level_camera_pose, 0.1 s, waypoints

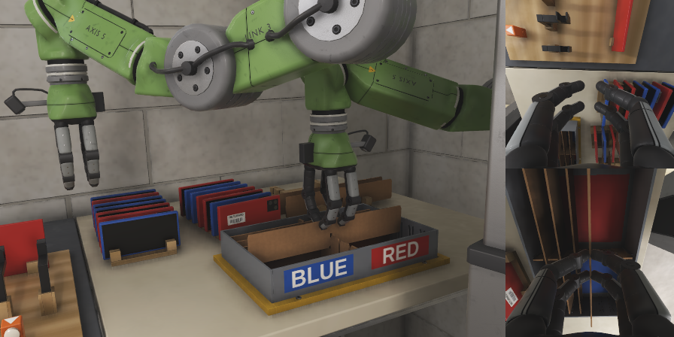R 120 236 713, 0 100 0, 43 0 -90, 0, tips 19 -5 146, 18 7 146, -18 7 145, -18 -6 146. L -285 142 696, 0 100 0, -43 0 90, 16, tips 18 16 147, 18 -16 146, -18 -16 146, -18 16 146. Base. Camera 317, -1 20 98, 100 4 0
R530559428500600500543500410000t500500500i500500500m500500500r500500500 L429535424500600500457500590016t500500500i500500500m500500500r500500500 B500500500

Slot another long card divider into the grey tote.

R530561428500600500543500410001t500520488i500470481m500471482r500529481 L429536424500600500456500590016t500499499
